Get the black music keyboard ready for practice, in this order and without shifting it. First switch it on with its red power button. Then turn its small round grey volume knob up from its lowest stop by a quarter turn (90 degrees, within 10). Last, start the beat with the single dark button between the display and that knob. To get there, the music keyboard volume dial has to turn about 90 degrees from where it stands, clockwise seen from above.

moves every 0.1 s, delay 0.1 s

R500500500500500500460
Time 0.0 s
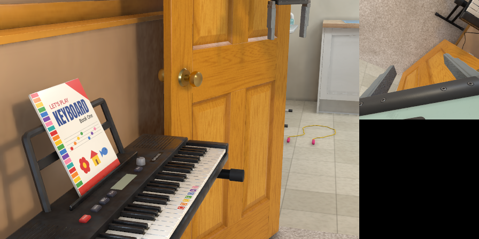C514 R590531650500600507408503461110e634461613

R495504495500501501460
R486511488501502502460
R478520478501504502500
R473527468502506504460
R472530461502506505460
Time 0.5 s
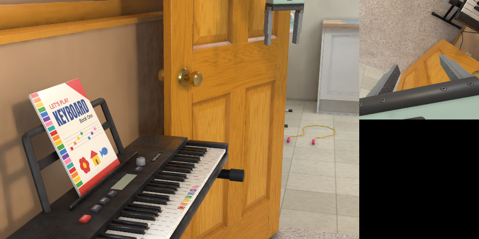C514 R583537644498600508406501465088e632466610

R475529457501506506460
R478529454501507505460e503518475
R482528453501507506460
R489522462500505504460
R494512476499503503460
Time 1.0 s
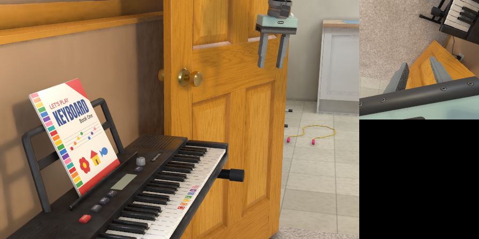C514 R571552621490599511403493476045e631480597

R498505490500501502460
R495502491500499502500
R490500490501498502500e492522484
R493501492501500502500e488537475
R505509492499503500500e490539473
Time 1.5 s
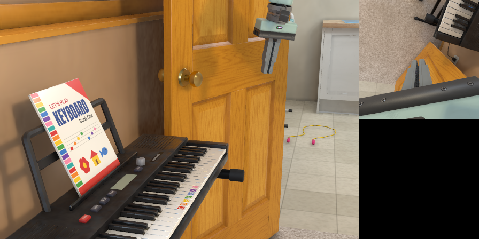C514 R568554614486598512404489476000e631485591

R508511494499504499500e494525479
R502508494e495514484
R499505492500501500500e496509487
R498504492500501501500e496509487
R498503493e496508486
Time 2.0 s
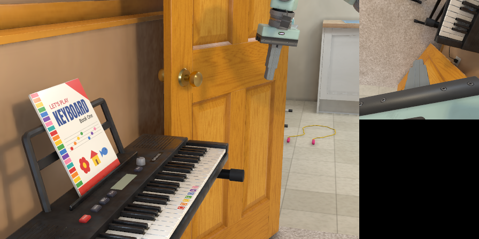C514 R569558610486598511403489480000e628498580

R497504490500501501500e493510482
R496511479500502502500e490519464
R495517466499504503500e488526447
R495522455498506504500e488529437
R496523451499507505500e490530431
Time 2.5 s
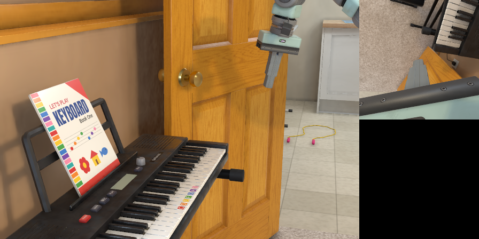C514 R567563599482598511403484485000e623506565

R497525448499506505500e493532433
R497526446498506505500e501528439
R496525446498506505500
R497524446497506505500
R497524445497506505500
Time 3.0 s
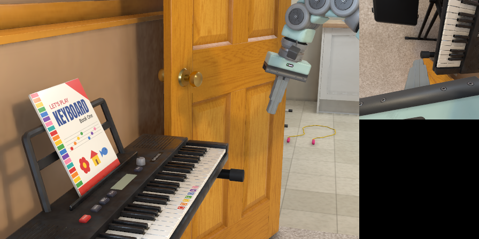C514 R565576572473596509404474496000e623520533

R497523447496507505500
R497522449496506504500
R497519455496505504500
R497516463497504504500
R499513473497503502500
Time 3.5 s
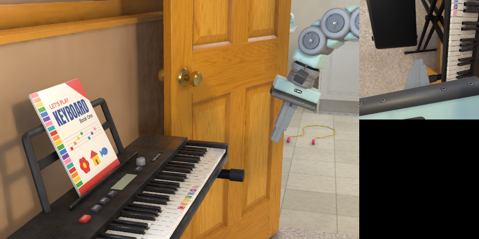C514 R564587546467594505406466509000e631527511

R498507483
R498503492499500501500
R500501497
Re499519504
hold
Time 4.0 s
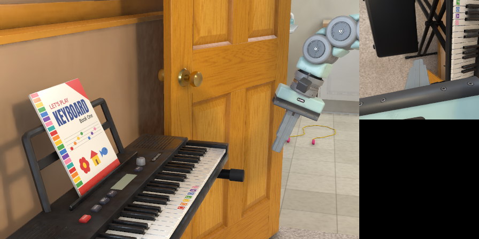C514 R563590540465594503407465511000e634529506

hold
hold
hold
B504502502
B511505504
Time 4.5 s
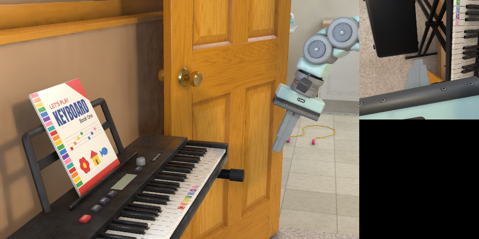C514 R563590540465594504407465511000e633533507

B520508507
B529512510
B537515513
B544518516
B549521519
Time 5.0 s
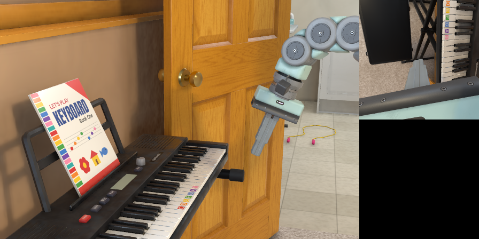C514 R547590532465594502407465507000e620533502

B554523520
B558525521
B560526522
B562527523
B562527523
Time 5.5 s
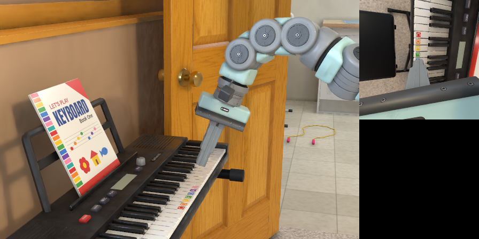C514 R512590512465594499406465500000e589533489

B561526523
B559525522
B556523520
B551522519
B545519517
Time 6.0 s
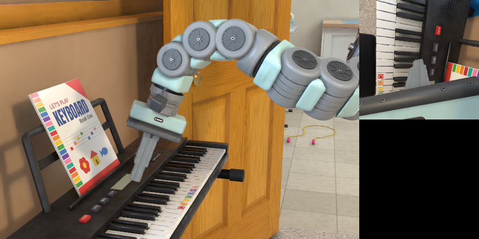C514 R478590489465594497407465492000e556533472

B539516514
B532513512
B524510509
B515507506
B507503502
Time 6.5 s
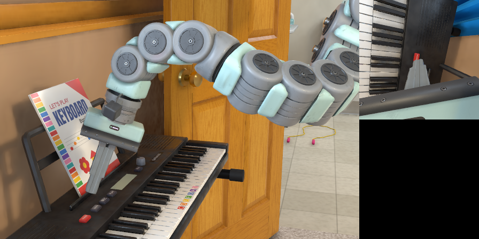C514 R460590474465594495407465488000e537533460

hold
hold
hold
hold
hold
R496508501
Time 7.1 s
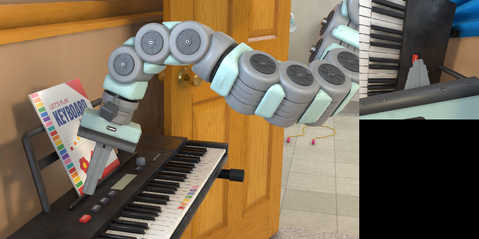C514 R460590474465594495407465487000e535533459

R493517501
R492522502
R493523502
R495520501
R498516501
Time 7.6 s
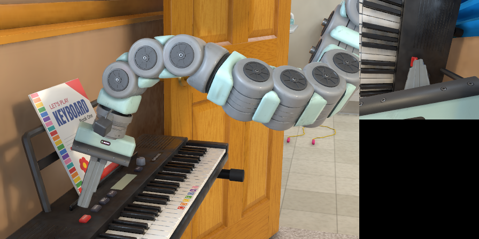C514 R456598475465594495407465487000e534538463

R500513500
R501510500
R500506499
hold
hold
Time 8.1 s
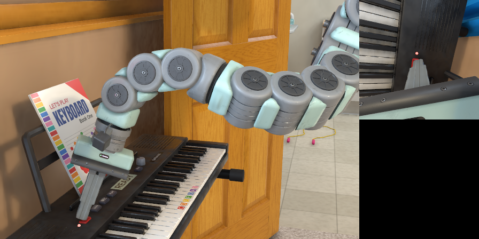C514 R456604475465594495407465488000e534541464

R502494504
R503487510501500500500
R506483525502500500500
R509482538503500499538
R512486550504501499500e497496515
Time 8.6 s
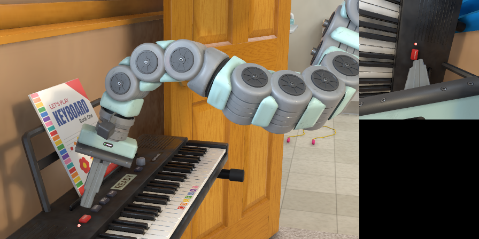C514 R458598482465594496407465487000e534540465

R513490555504501499500e496497519
R514494557504501499500e496495520
R514496558504501499500e494496523
R515498558504501496500e489494528
R516500558504500492500e484493534
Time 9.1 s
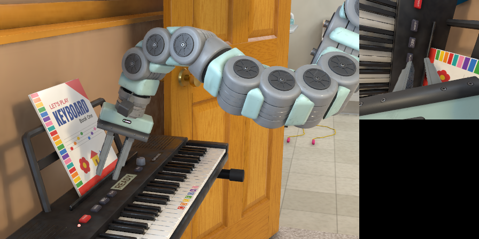C514 R465594510466594503407467486030e532537475

R516500557502500489500e480490541
R517501556500500487500e478488547
R516502556499500486500e478490556
R516502554498500487500e482492558
R516504549497500488500
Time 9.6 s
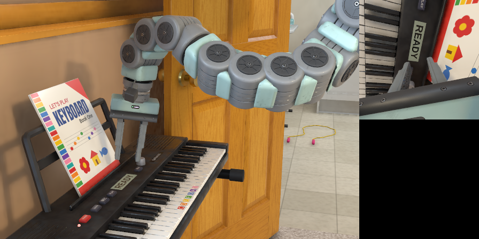C514 R473595540487599504402488485038e523533497

R513503542497500490500e494491552
R511504531497500493500
R507506519497500496500
R503505510
R500501503
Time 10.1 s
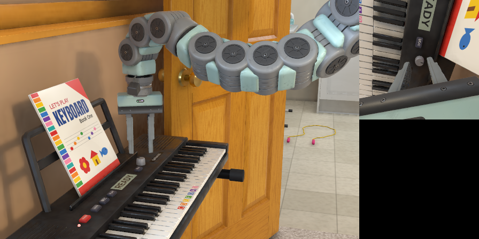C514 R479597557500600500401500485038e519530521

hold
hold
hold
R500505499
R500511499
R500514499
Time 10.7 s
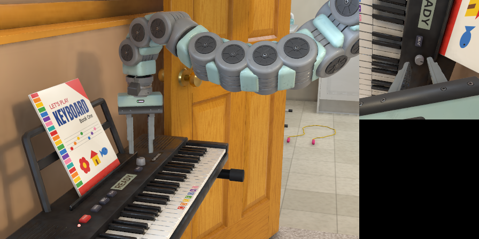C514 R479597557500600500401500485038e520531523

R500513500
R499509500
R499506501
hold
R500501500
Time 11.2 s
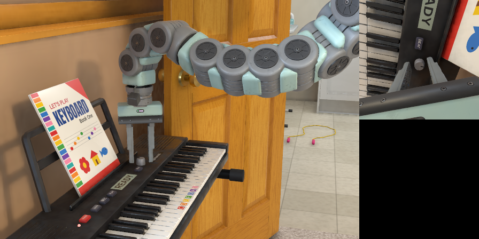C514 R479603557500600500401500485038e521534523

R500500500501500501476
hold
R500499500500500500500
hold
hold
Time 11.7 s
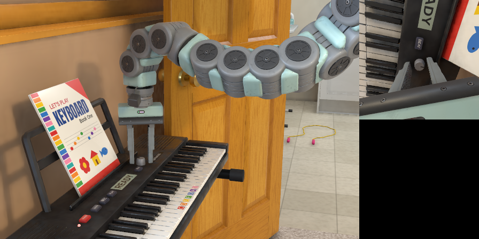C514 R479604557500600500401500485032e521534522

hold
R500500500500502500500
R500500500500513500491
R500501500500526500500
R500500500500539500500
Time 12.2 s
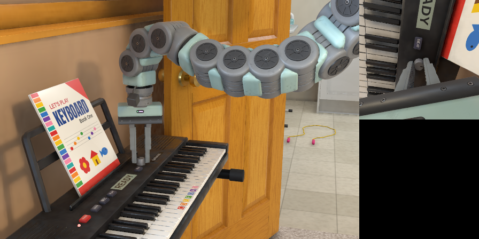C514 R479603557500600500400500493022e521534523

R500500500500548500500
R500500500500552500500
R500500500500552500500
R500501500500552500500
R500500500500551500500
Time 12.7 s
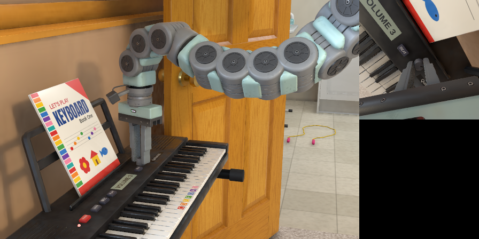C514 R479603557500600500427500568022e520535523

R500500500500543500500
R500500500500533500512
R500500500500519500500
hold
hold
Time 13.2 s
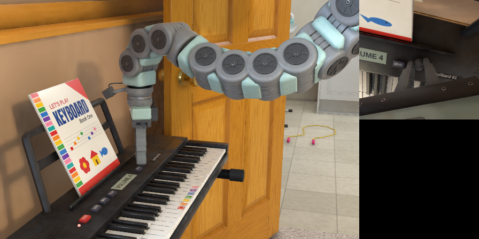C514 R479603557500600500486500599022e520536523

hold
hold
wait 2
R500493500
R499485499500500501466e499486494
R497480494502500506500
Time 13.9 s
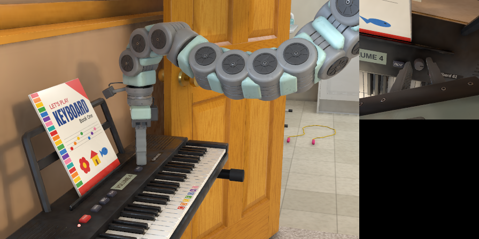C514 R479602557500600500486500599034e520535523

R496481488505499512500
R496488479506500515500
R496498477507501515500e519506445
R496508482507500514500e523514453
R498517487506500512500e524523467
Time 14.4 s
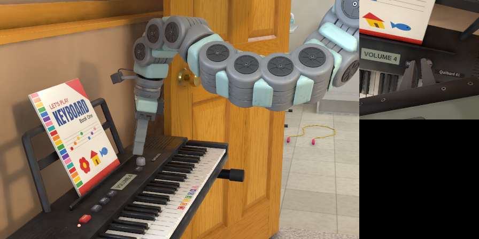C514 R477595550480598508488490599007e525534503

R500517495504500508500e518521482
R500514499
R499511500
R500509499
R500506499
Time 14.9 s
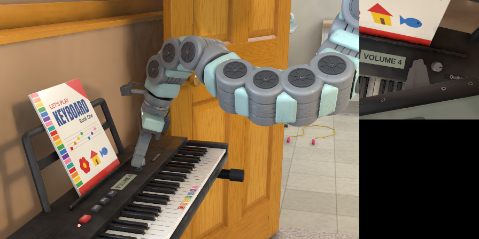C514 R476603547468594513489483598000e532542494

hold
hold
R500493499
R501482499500500500540
R503470499500500500540
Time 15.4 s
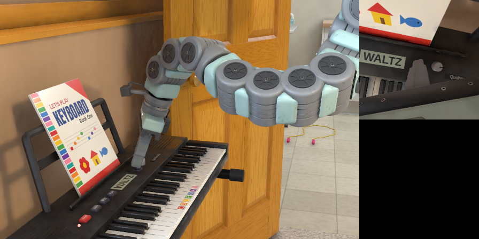C514 R476601547468594513489483598000e532542494

R506461498500500500540e492478495
R508453497500500500540e491467490
R512452496500500500540e490464490
R514457495499500499540e492465489
R515464496499500499540e494470491
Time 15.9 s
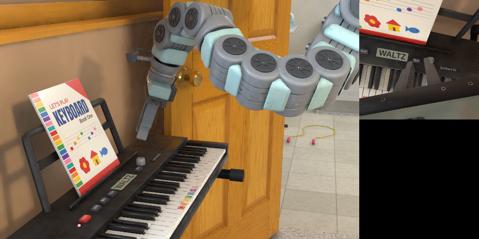C514 R481580545467594513489482598029e529529490

R512473496500500499540
R510482497500500499540
R506490498500500499540
R502496499500500499540
R500500501500500499540
